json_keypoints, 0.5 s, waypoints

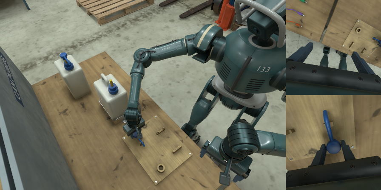R 509 -299 771, 0 0 -100, 98 -21 0, 41. L 506 115 1080, 0 0 -100, 0 -100 0, 110. Base. Camera 798 79 1718, -43 -44 -78, -67 74 -5
{"right": {"points": [509.1, -299.5, 890.8, 479.0, -293.1, 770.8, 539.1, -305.8, 770.8]}, "left": {"points": [506.1, 115.1, 1200.0, 506.3, 50.1, 1080.0, 506.2, 180.1, 1080.0]}, "base": [0.0, 0.0, 0.000]}

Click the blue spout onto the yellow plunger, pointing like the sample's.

{"right": {"points": [509.1, -299.5, 901.8, 498.5, -297.2, 781.8, 519.5, -301.7, 781.8]}, "left": {"points": [506.2, 115.3, 1199.8, 506.4, 50.3, 1079.8, 506.3, 180.3, 1079.8]}}
